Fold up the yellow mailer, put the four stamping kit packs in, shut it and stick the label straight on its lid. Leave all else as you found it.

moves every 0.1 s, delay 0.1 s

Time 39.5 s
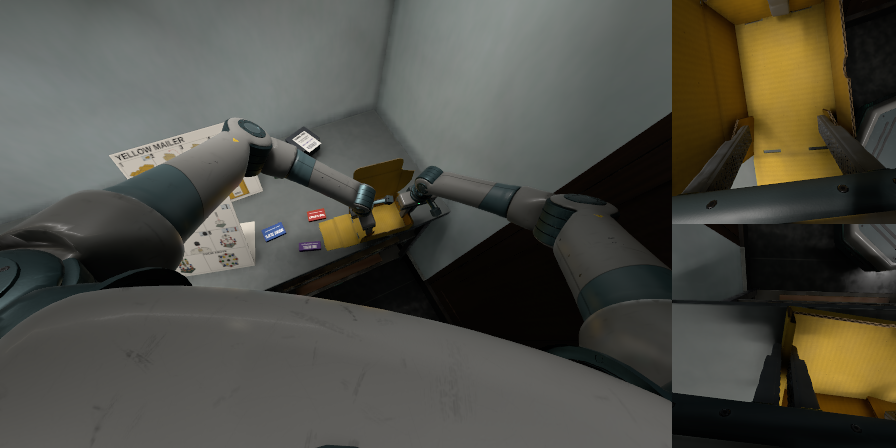C564 R567713367496599511404500471008e613602301 L526710358514596522530517406092e447596343

L502480495502489493460
L508469494503479486460
L516465493505472480490
L521468493507469478460
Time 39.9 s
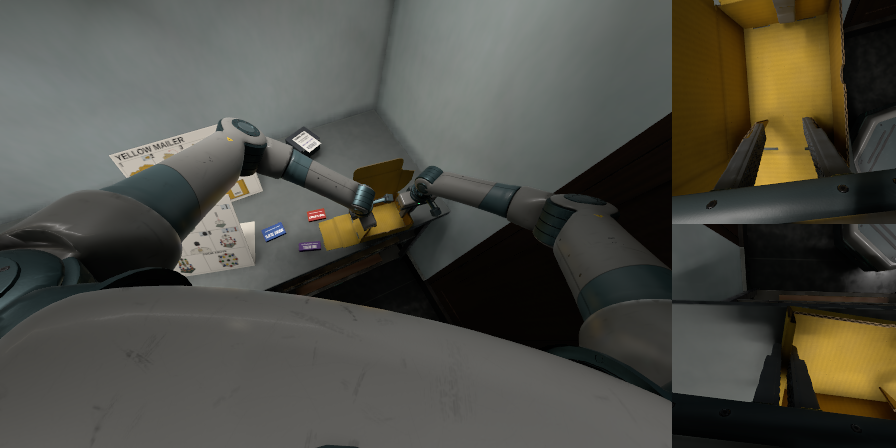C564 R567713367496599511404500471008e613602301 L527705357517595525540517410042e443596343

L528477492511469478460e495539476
L533485491516469479461e512548467
L537491489519469480500e527554459
L538494487520469481500e538556453
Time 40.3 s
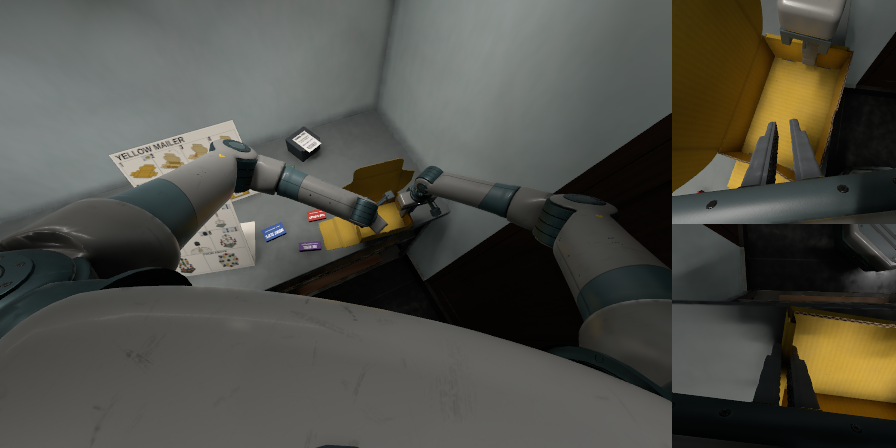C564 R567713367496599511404500471008e613602301 L535697355527586543571512431005e439607337

L538495487520469481500e548553448
L538495488520470482500e555546446
L540496494517475485500e560532451
L544497502513481489500e562518460
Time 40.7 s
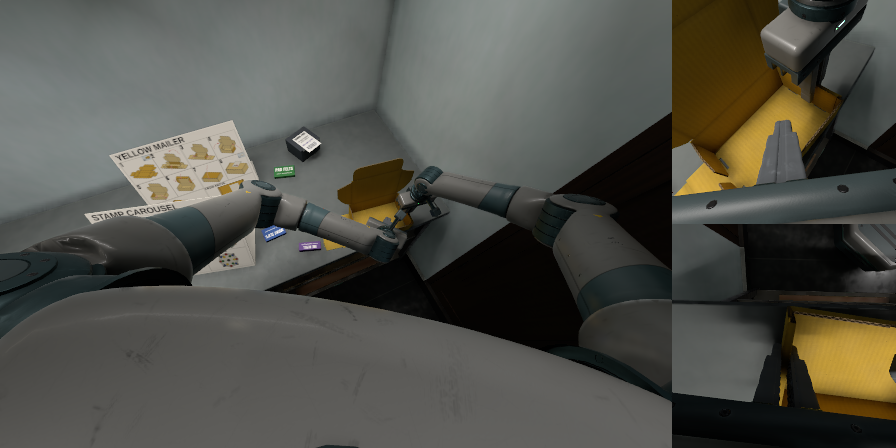C564 R567713367496599511404500471008e613602301 L547696352524569569592507462000e452624322

L550498513508489493500e562503472
L552499520e559493481
L541502519e546491488
L525505513
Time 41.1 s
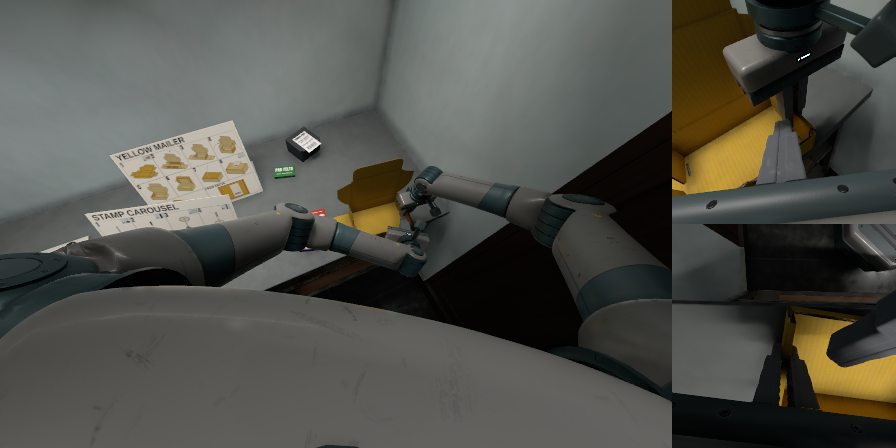C563 R567713367496599511404500471008e612602301 L563695355517558580598501479000e472628311

L511510506
L503511502
L500509500
L499505499500500500500
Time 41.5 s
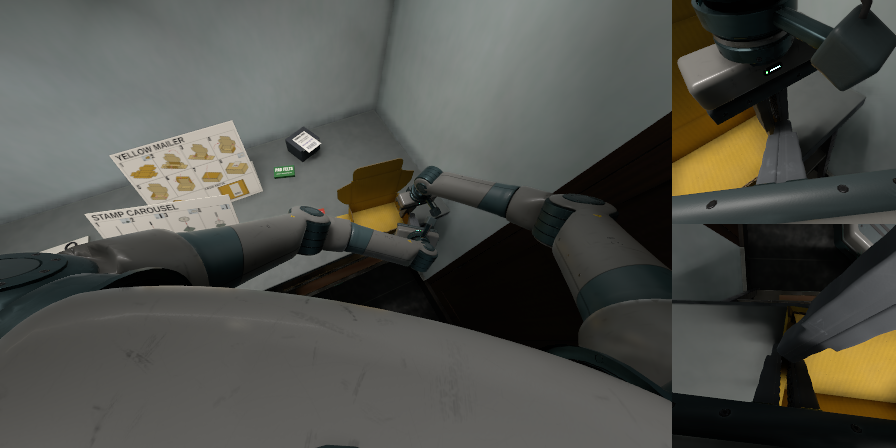C563 R566713367496599511404500471008e612602301 L570698358517557580598500479000e480626308

hold
hold
hold
R499502499499500500507 L497508499
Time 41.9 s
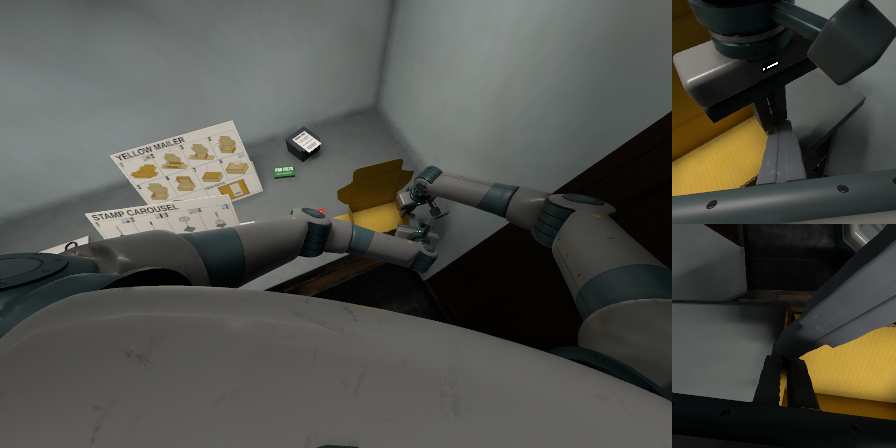C563 R567713367496599511404500471008e612602301 L570698358517557581598500479000e480627307

R499505499 L497512499
R500508499 L497516499
R500511499 L496519500
R500514499499500500507 L495520500
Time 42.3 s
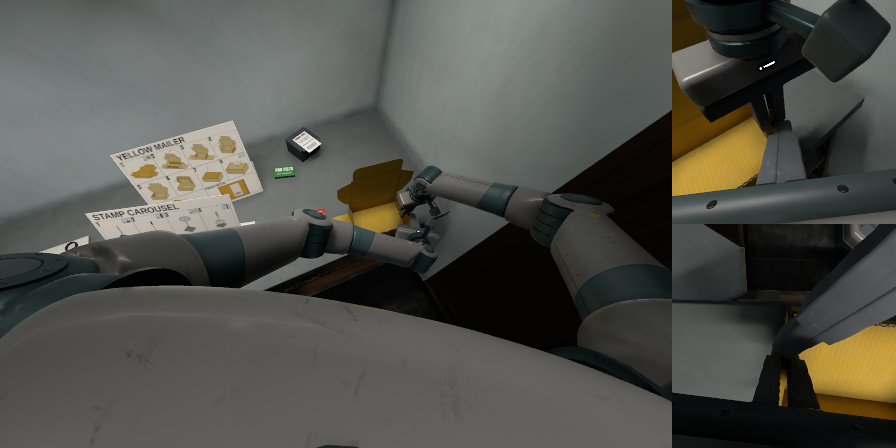C563 R567713368497599511404500471009e612602303 L571699359518555581598500479000e481627307

R500516499
hold
R500516499499500500507
hold
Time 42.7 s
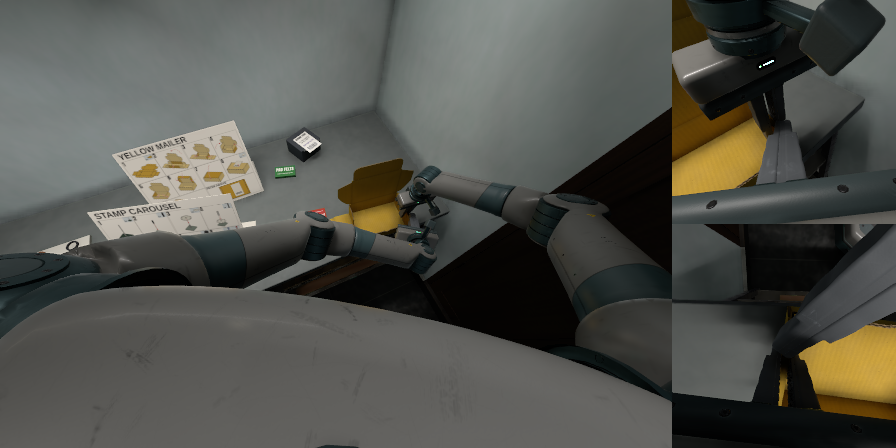C563 R568713370497599511404500471009e612603305 L572699361518553583598500479000e483627308

hold
hold
hold
R500516498
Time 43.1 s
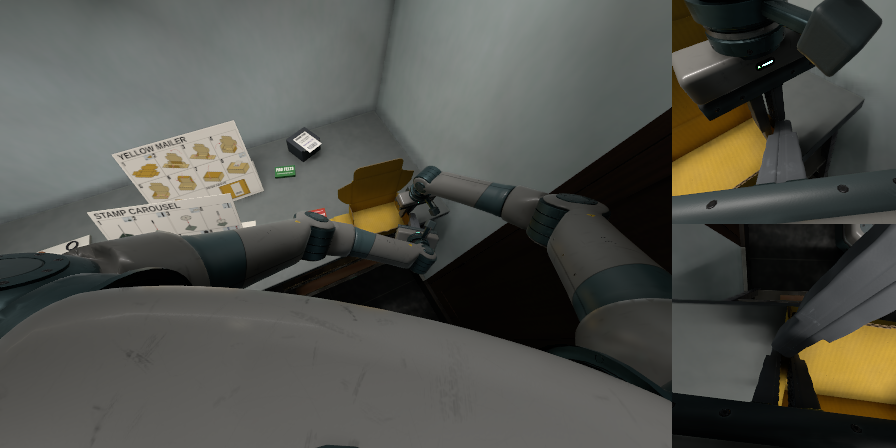C563 R567713370497599511404501471009e611603304 L572699361518553583598500479000e483627308

R500517498
hold
R500518498
hold
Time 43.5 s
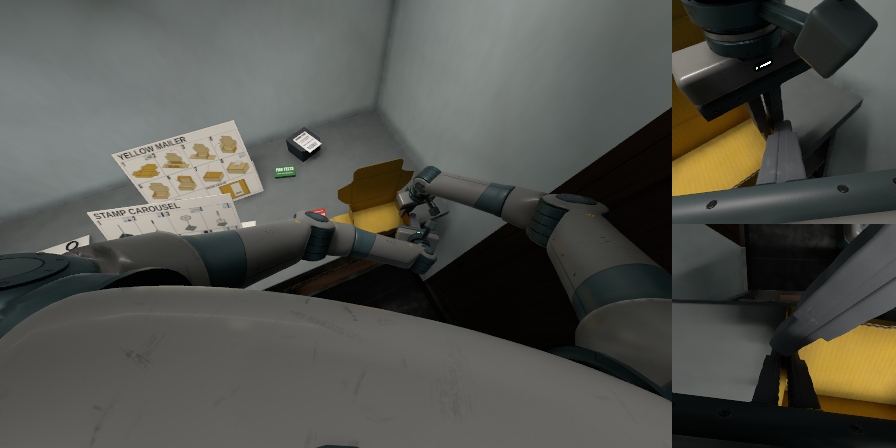C563 R567714370497599511404501471009e611603304 L572699361519553583598499478000e483627308

hold
hold
hold
R500516498499500501490 L493516501495499502540
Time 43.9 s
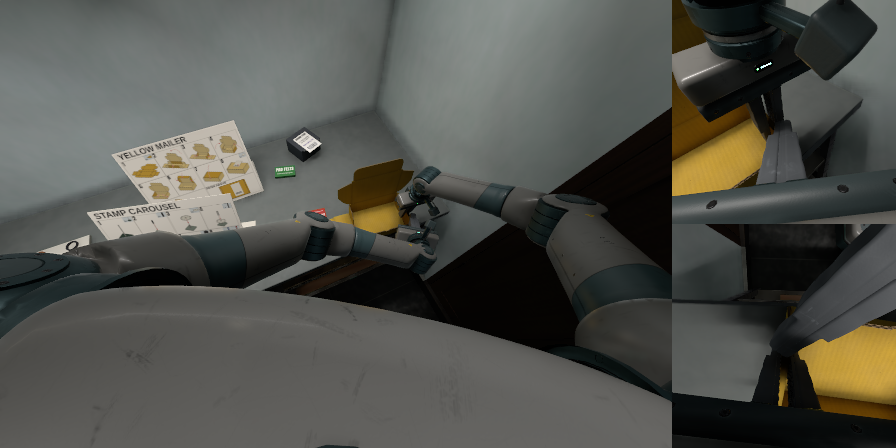C563 R567714370497599511404501471009e611603304 L572699361519553582598499478000e483627308

R500514498 L493504500495499502540
R500511498 L493492496495499502540e490496512
R500508498 L489473482498499500538e481498515
R499505498 L474478464e472506509
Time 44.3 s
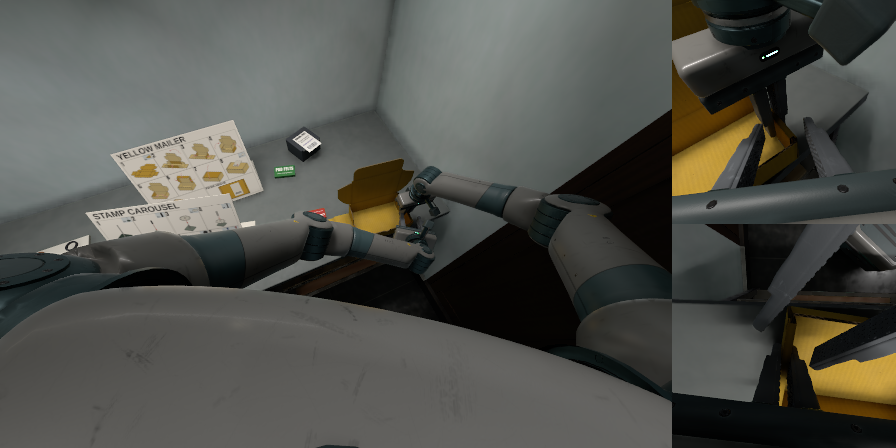C563 R567714369496599511404500471008e612603303 L570700359517556581598500479056e481627307

R499502498 L458489456500498500500e461514502
R499500498 L448497458e455516500
R498499497 L441503463e450516499
R498499496 L437506468e447514500
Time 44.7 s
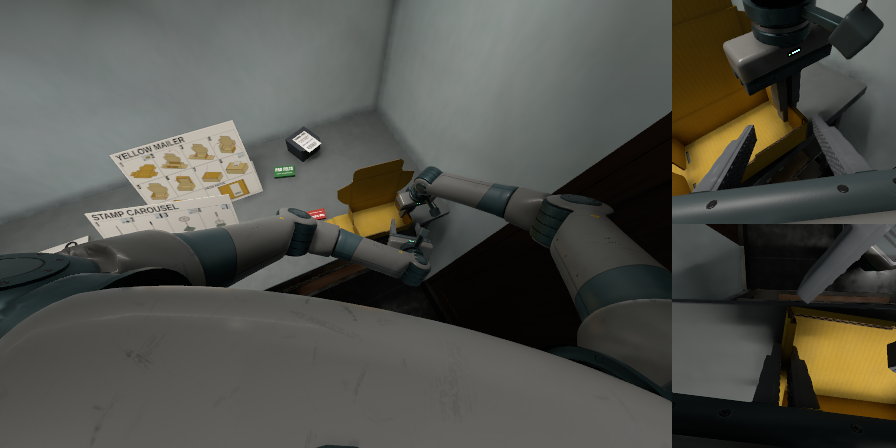C563 R566714368496599511404500470008e612602301 L559695346516557580598500480078e469630309

R497499495499499499500 L435508470e445512499
R497499495 L434509472e445510498
R496500495 L434509473e445508496
R496500496500499500500 L434511473499499501500e446507494
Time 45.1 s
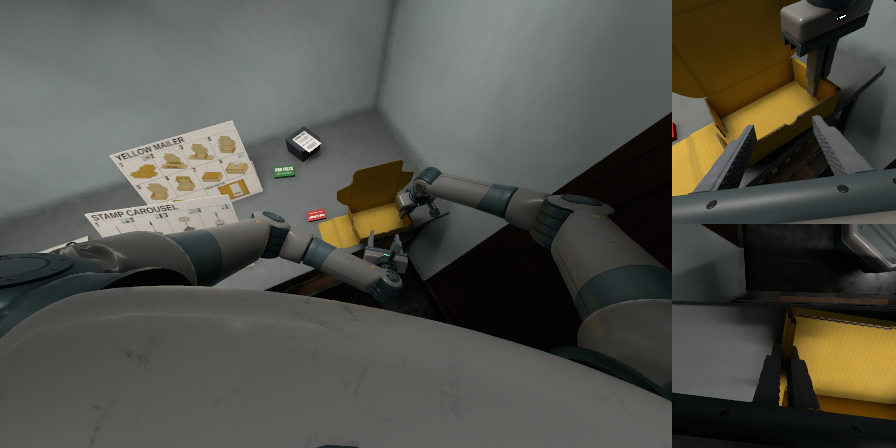C564 R566713366497599510405500470008e612602301 L539697336516557580598500481078e451634309

R497500497499499503500 L437516470492498502500e448505494
R499499498497499506500 L441523468486496503500e453503493
R500499499496499509500 L453536472485496503500e465504490
R501498499497500510500 L467545479488497503500e478506488
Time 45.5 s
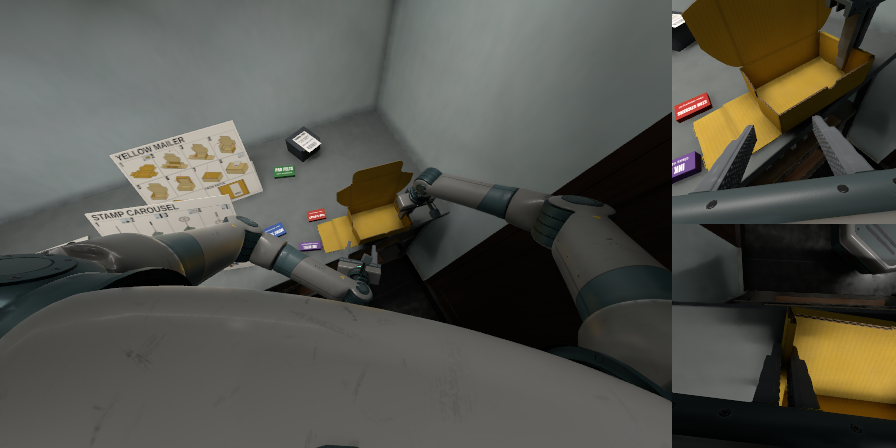C563 R566713366494599509405497469008e613602301 L519702327514563577598500482078e434636307

R501499499498500507500 L481538488e490505490
hold
hold
hold
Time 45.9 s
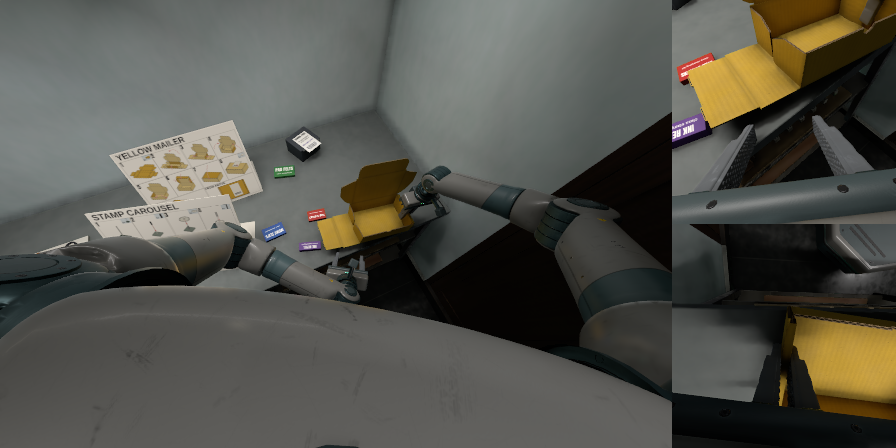C564 R566713366486599506406488469008e614603299 L510714322510571570599501485078e429638303

hold
hold
L495499513
L492497524499501502500
R499499500501500499500 L493487523496507510500
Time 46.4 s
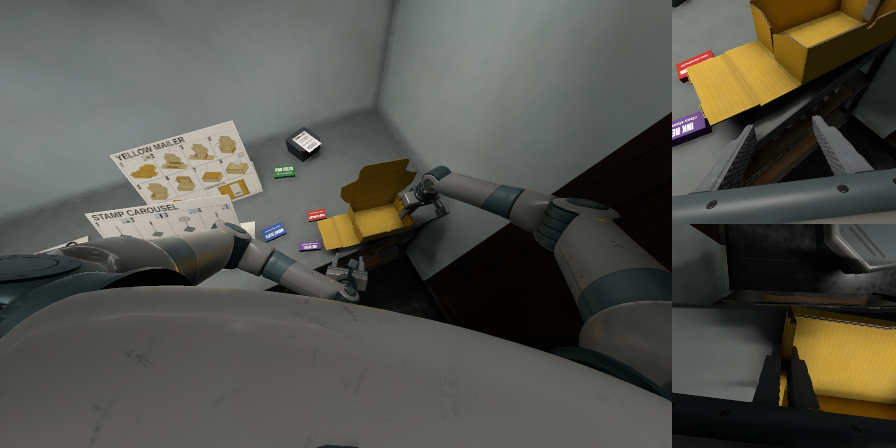C563 R566713366486599506406488469008e614603299 L510714322510571570599501485078e428638303

R498499500502500497500 L500476513491513521500e512477536
R498499499502500494500 L509474503487518529500e531474540
R498500497502498493500e494496507 L517479500485520533500e547474538
R498501497502498493500 L520488501483519536500e560476530
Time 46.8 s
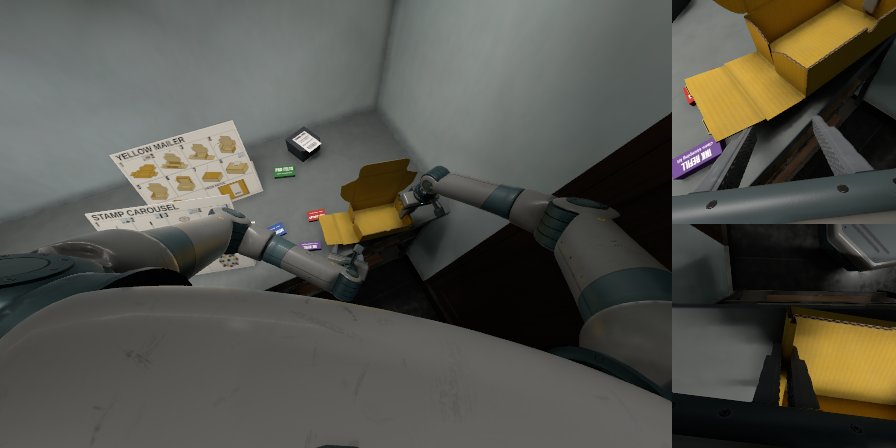C564 R566713366489599508405491471008e614603300 L509709328504577563595516474078e430632313

R497500497502497494500 L521492504482517538500e570477523
R497500497 L519488513481515541500
L516481523481515539500
R498500497500496500500 L510479534483522526500
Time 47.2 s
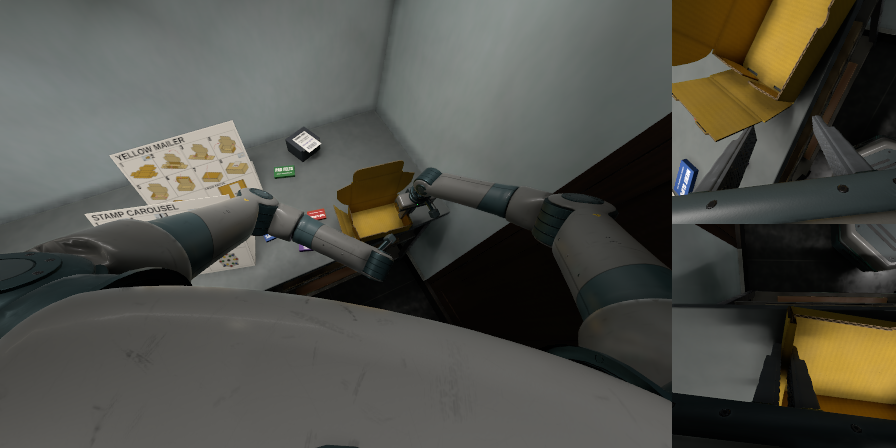C564 R566714366497599510404500472008e612602301 L515706329480585548574545451078e451625321

L504482538486529511500
L501489532490537502500
L502494520494542499500e472471529
L506499510493544497500e473471526
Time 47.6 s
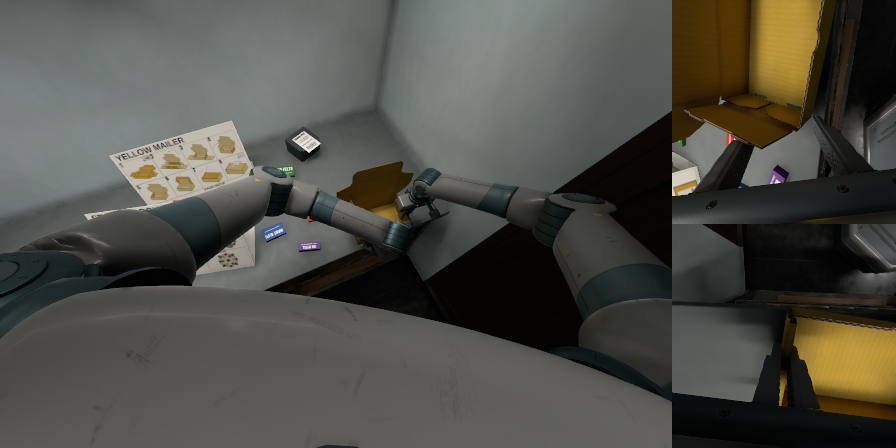C564 R565714366496599511405500469008e612602301 L517700340474587541546548425078e455614330

L510502506488544497500e473469526
L513506503482542498500e475468524
L512508501478539499500
L512509500478534500500
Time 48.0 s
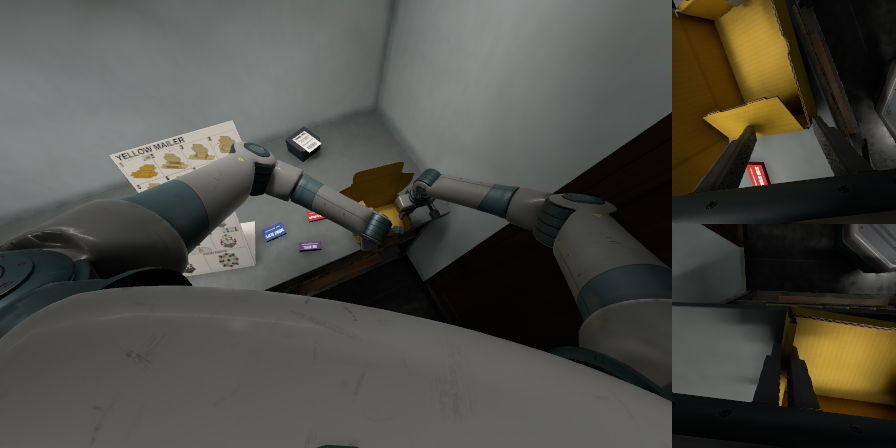C564 R566714366497599511405500470008e613602301 L520701344496593538505538408078e447605338

L510510499479529502500
L508515499481523504500
R497499499 L505518499483519505500
L496518503488524507500
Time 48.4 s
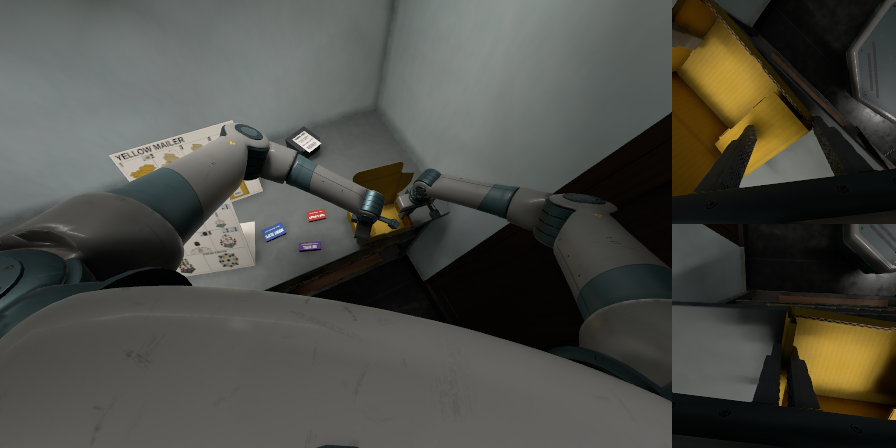C564 R566714366496599511405500469008e613602301 L523704344503599514471514405078e447597342

R497499499 L486517508493532509500
L480514509499535507500
L480510508501533505500e505493503
L481507505502529503500
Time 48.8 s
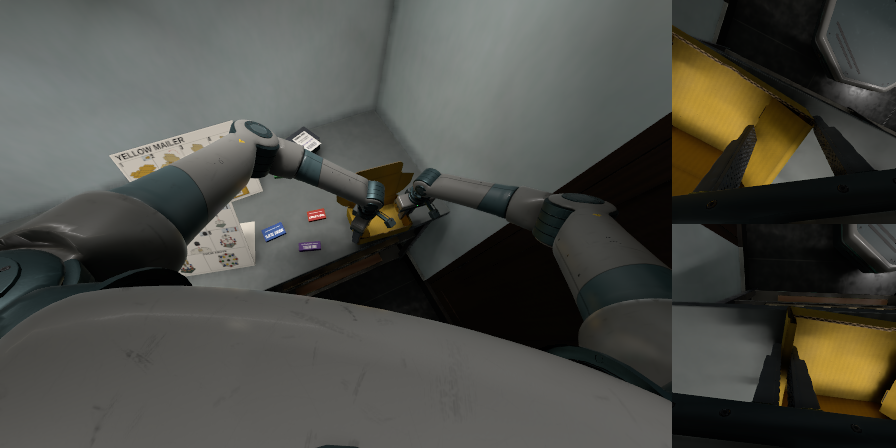C564 R565714366496599511405499470008e612602301 L521709345497600503443500418078e451596343

L483506503503527503500
L483506502502526503500
L484505502502525502500
L484504503501525501500
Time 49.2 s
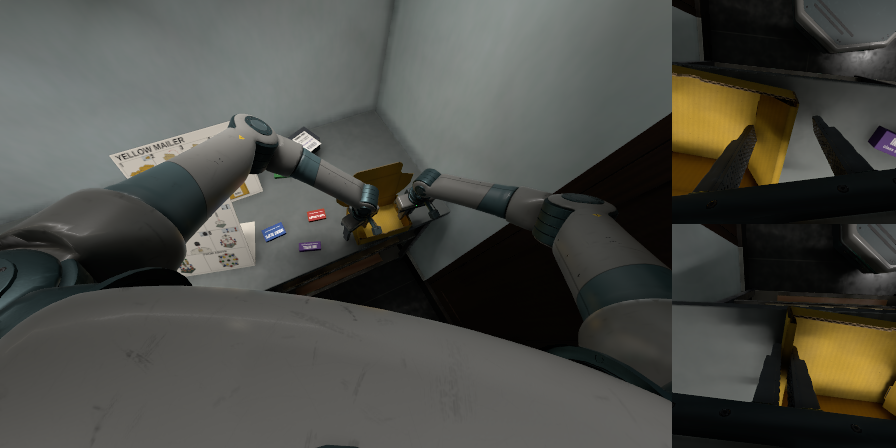C564 R565714365496599511405499469008e613602301 L516712347495600507419500441078e451594344

L486503502502524501500
L489502501501517501500
L493500500
hold
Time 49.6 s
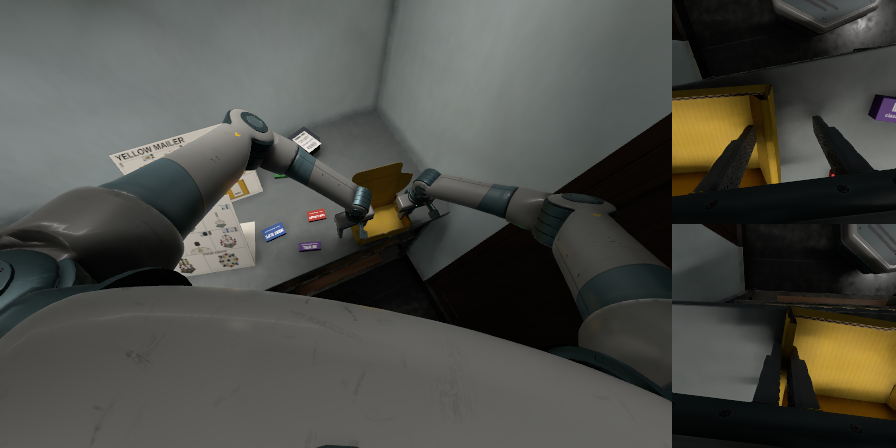C564 R565714365496599510405499469008e613602301 L512713348496599510406500465078e448592345

L498499499500501500500
hold
hold
L506500502500500500460
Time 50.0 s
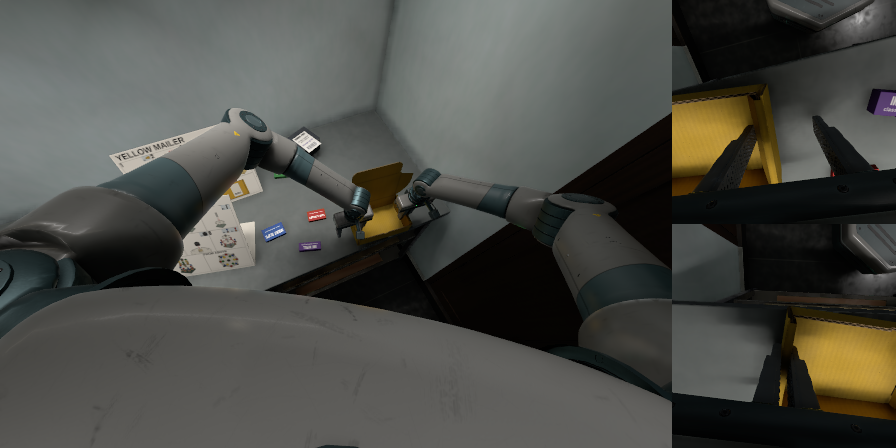C564 R565714365496599510405499469008e612602301 L511713348497599510405500468078e448592345

L512501504500499501460
L514501504500499501460
L507503501500499501460
L503502500500500500463
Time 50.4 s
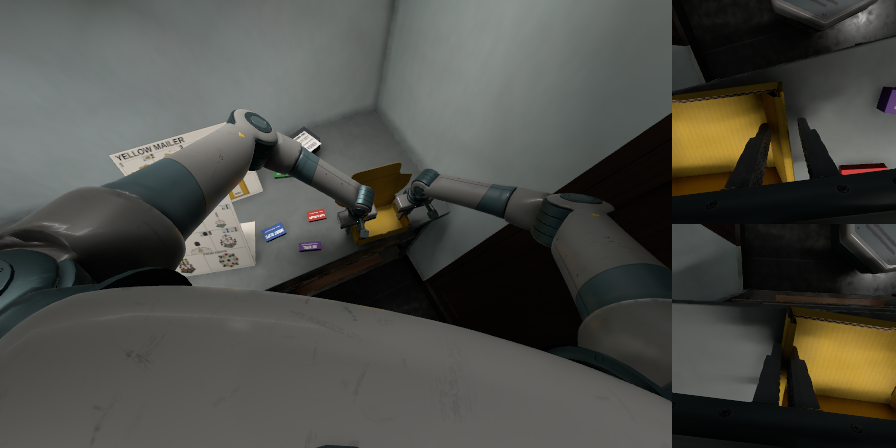C564 R564714365496599511405499469008e612602301 L515713349497599510405500467037e451592344

L498503499
hold
hold
hold
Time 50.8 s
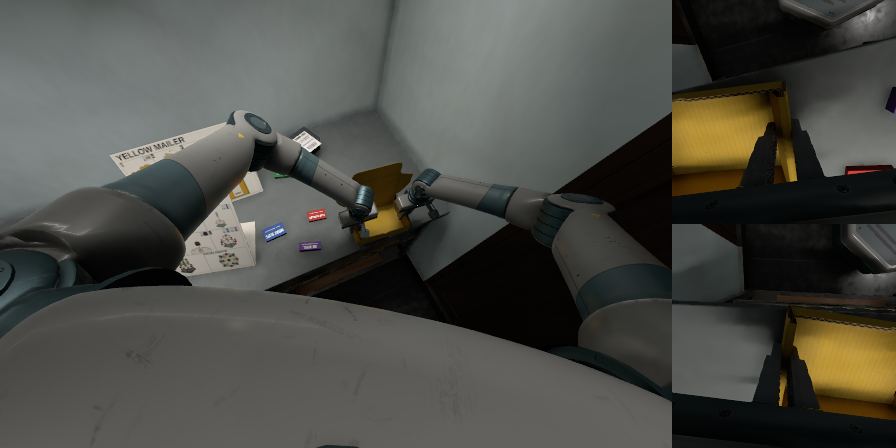C564 R565714366496599511405499469008e613602301 L517713350500599511405504468019e450593345

hold
hold
hold
hold
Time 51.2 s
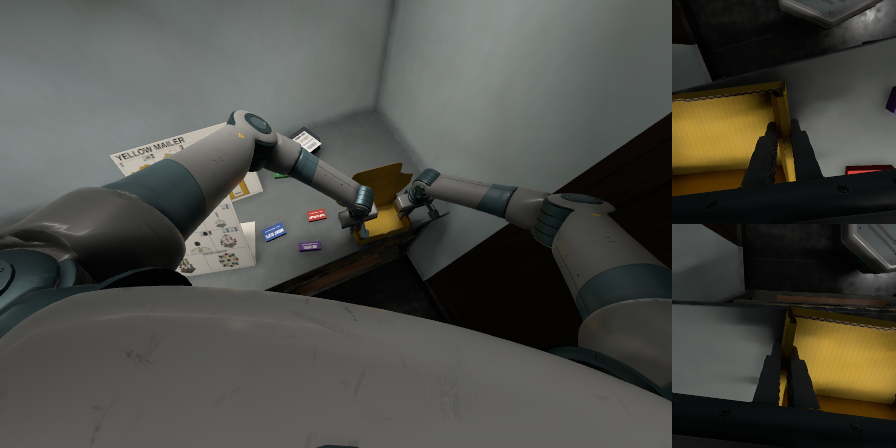C564 R565714366496599511405499469008e612602301 L516713350500599511405504468017e450593345

hold
hold
hold
hold
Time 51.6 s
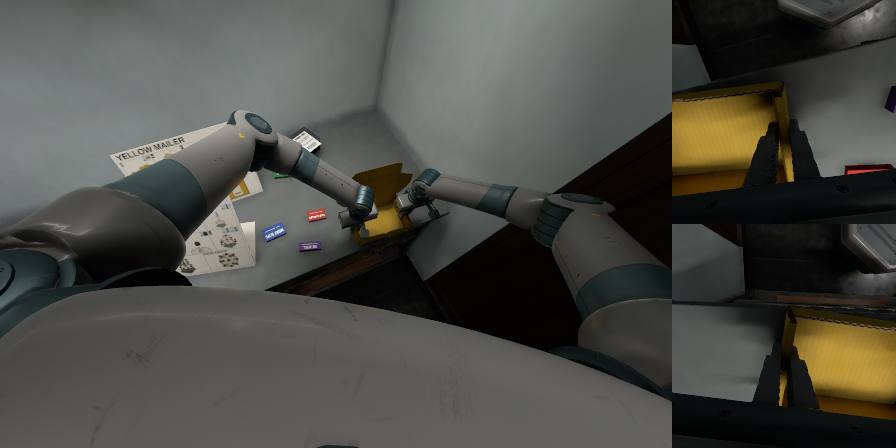C564 R565714366496599511405499469008e613602301 L516713350499599511405503468015e451592345

hold
hold
hold
hold
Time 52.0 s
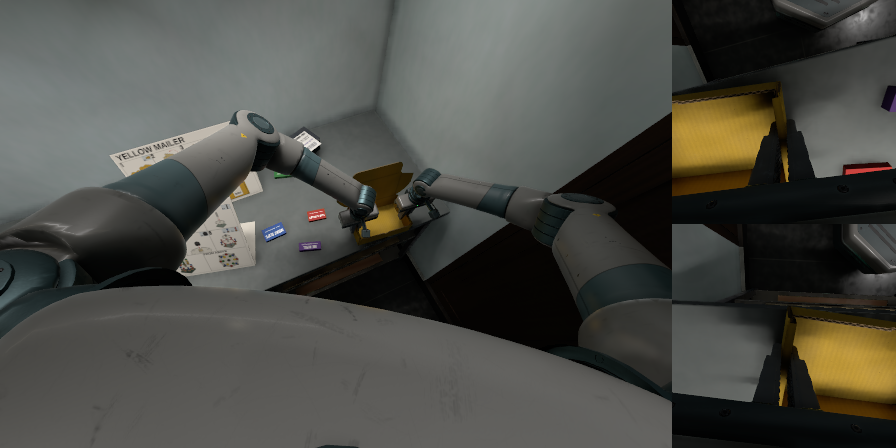C564 R565714366496599511405499469008e612602301 L516713350497599510405500468008e452592345

R499499498499500500520
hold
hold
hold
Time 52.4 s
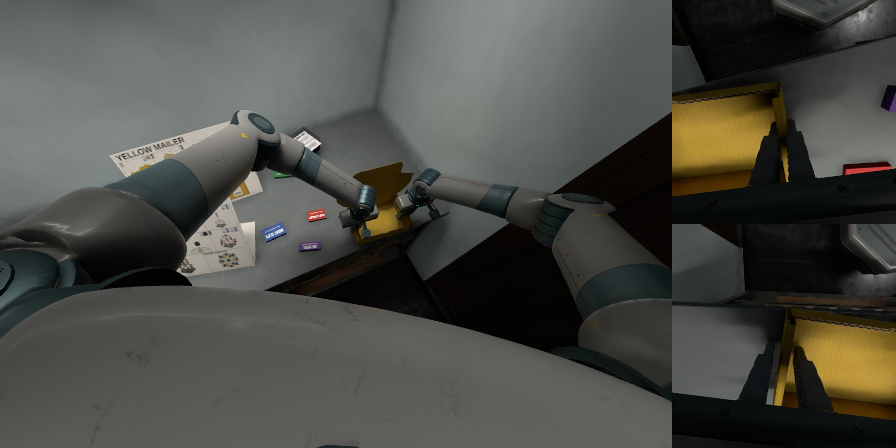C564 R566714365496599510405499469028e613602301 L516713350497599510405500468008e452592344

R499491499502499500500 L500502499
R500477498505499501500 L500501499e504499500
R500463497508499502500 L500500499
R501455497510499503500
